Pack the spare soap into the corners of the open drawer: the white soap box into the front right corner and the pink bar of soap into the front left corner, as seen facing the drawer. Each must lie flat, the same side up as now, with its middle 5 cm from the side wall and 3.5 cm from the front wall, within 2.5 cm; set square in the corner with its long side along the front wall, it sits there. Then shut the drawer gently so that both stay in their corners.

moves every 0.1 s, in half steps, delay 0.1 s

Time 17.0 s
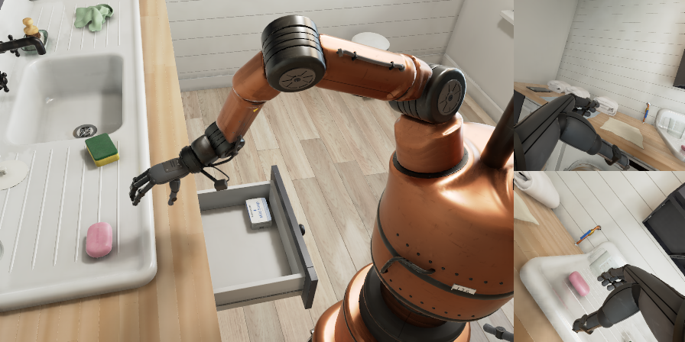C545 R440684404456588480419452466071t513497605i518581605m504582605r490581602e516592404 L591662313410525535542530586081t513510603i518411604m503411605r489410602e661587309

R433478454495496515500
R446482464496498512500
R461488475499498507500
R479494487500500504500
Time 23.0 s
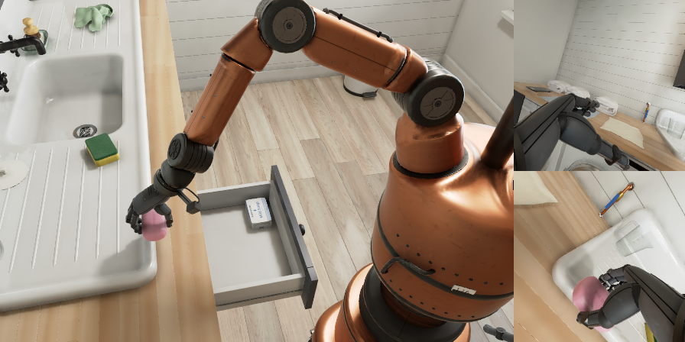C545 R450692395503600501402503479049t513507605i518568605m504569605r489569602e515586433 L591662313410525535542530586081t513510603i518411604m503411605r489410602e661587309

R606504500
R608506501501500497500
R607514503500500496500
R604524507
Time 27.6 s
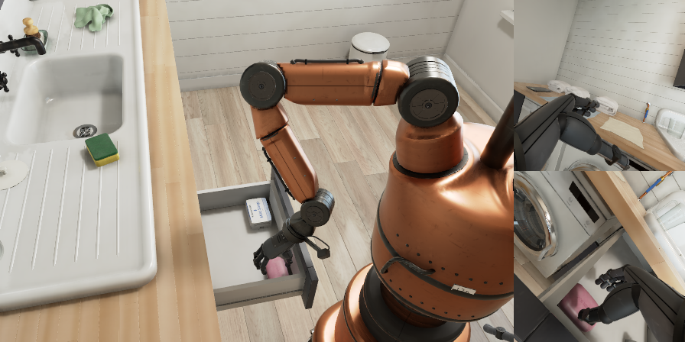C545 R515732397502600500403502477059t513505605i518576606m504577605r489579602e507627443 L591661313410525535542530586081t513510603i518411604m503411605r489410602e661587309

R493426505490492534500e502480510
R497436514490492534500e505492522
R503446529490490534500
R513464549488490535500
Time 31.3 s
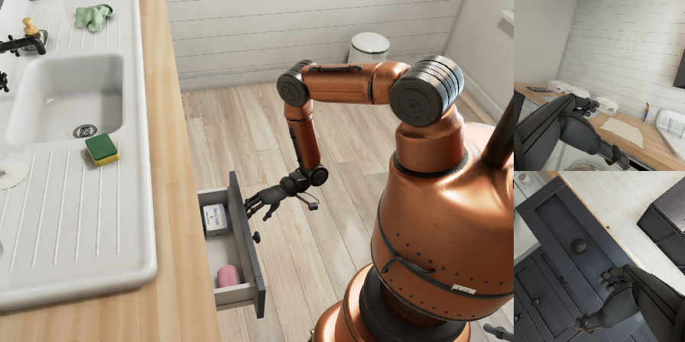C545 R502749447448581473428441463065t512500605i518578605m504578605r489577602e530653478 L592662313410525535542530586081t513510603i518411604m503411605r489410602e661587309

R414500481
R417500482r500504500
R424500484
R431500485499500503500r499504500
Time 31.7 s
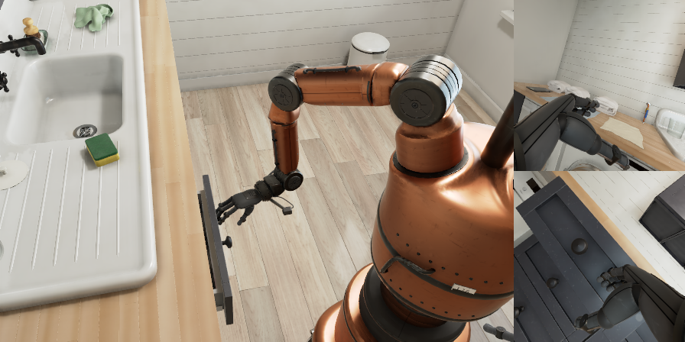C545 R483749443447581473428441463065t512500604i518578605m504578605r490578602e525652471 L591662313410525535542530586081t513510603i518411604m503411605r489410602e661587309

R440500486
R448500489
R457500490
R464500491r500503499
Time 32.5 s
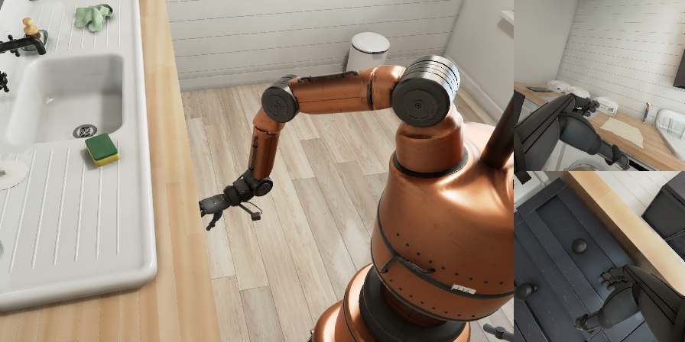C545 R462749438446580472429440463065t512500604i518578605m504578605r489582602e521655463 L591662313410525535542530586081t513510603i518411604m503411605r489410602e661587309

hold
Rr500498500
hold
hold
R501500502
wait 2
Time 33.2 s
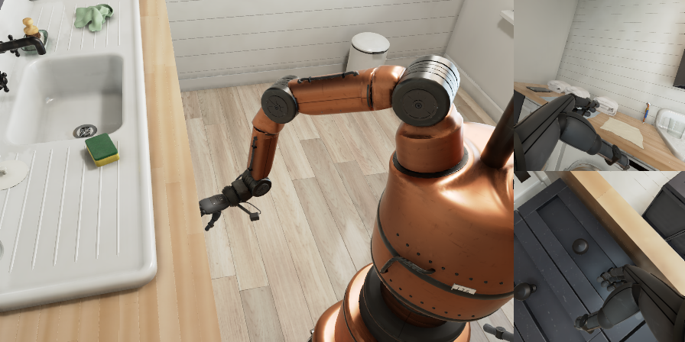C545 R462749439446580472429440463065t512500604i518578605m504578605r489579602e521655463 L591662313410525535542530586081t513510603i518411604m503411605r489410602e661587309

hold
R526494506
R557488513
R579482517
R588480520e516476543
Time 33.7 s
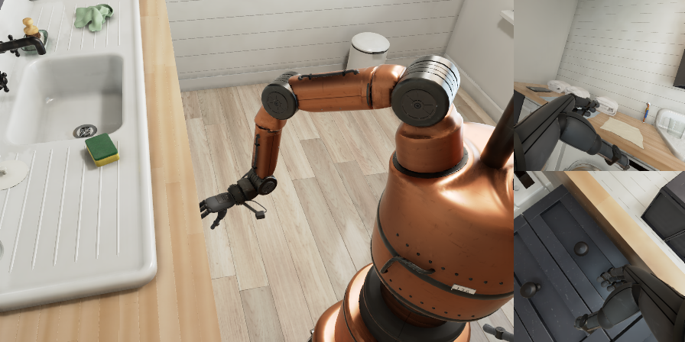C545 R470748440446580473429440463065t512500604i518578605m504578605r489579602e522651468 L591662313410525535542530586081t513510603i518411604m503411605r489410602e661587309

R584480520
R571484516
R555488512
R541492509
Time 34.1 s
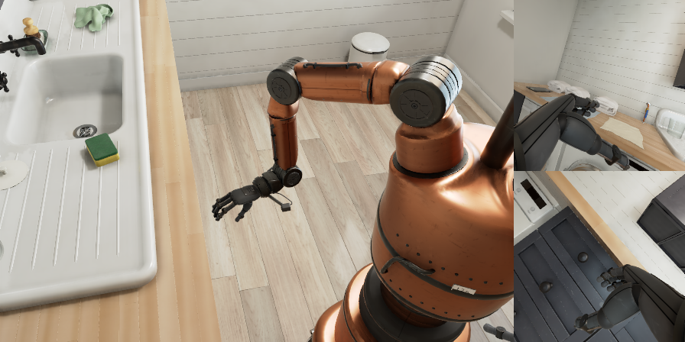C545 R487744444446580473429440463065t512500604i518578605m504578605r489579602e525648475 L591662313410525535542530586081t513510603i518411604m503411605r489410602e661587309

R521494504
hold
hold
hold
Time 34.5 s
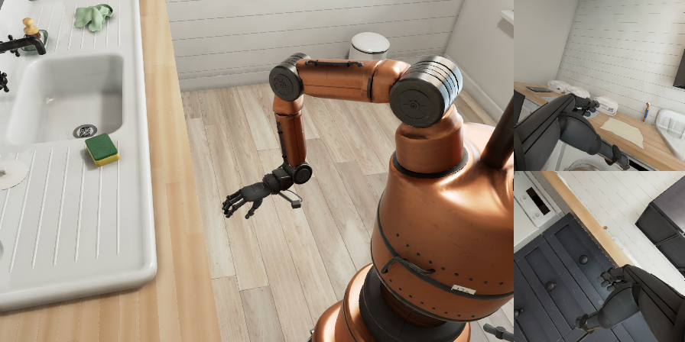C545 R491743445446580473429440463065t512500604i518578605m504578605r489579602e526647476 L591662313410525535542530586081t513510603i518411604m503411605r489410602e661587309

hold
hold
hold
hold
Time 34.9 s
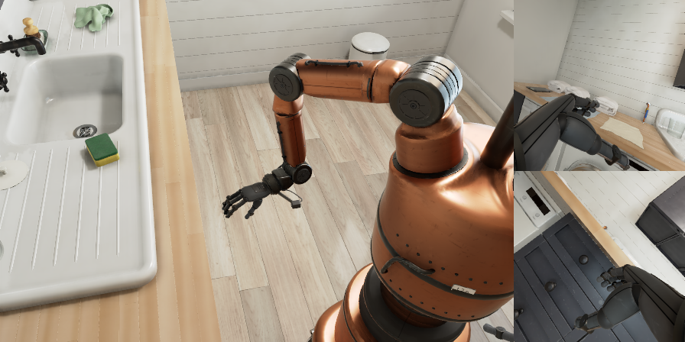C545 R491743445447580472429440463065t512500604i518578605m504578605r489579602e526647476 L591662313410525535542530586081t513510603i518411604m503411605r489410602e661587309

hold
hold
hold
hold
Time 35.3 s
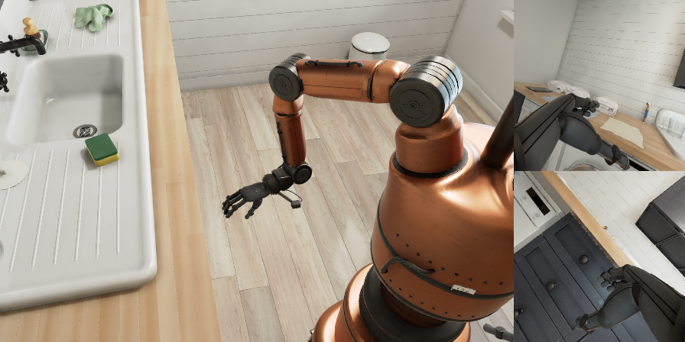C545 R491743445447580472429440463065t512500604i518578605m504578605r489579602e526647476 L591662313410525535542530586081t513510603i518411604m503411605r489410602e661587309

done
